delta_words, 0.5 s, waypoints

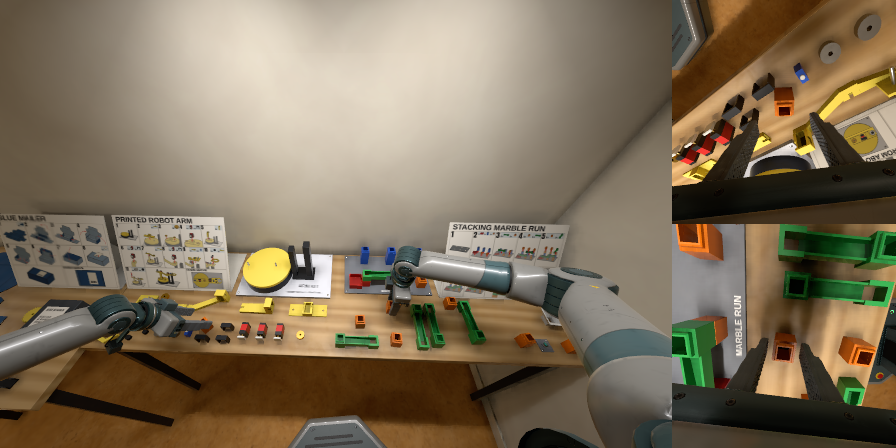R 205 774 387, 0 100 0, -11 0 -99, 48. L -452 732 320, 21 91 37, -87 0 49, 77. Base. Camera 813, 0 69 73, 100 0 0

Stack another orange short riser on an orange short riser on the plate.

R down 18 ccw 1 L right 1 up 1 tipaway 0 B500500500
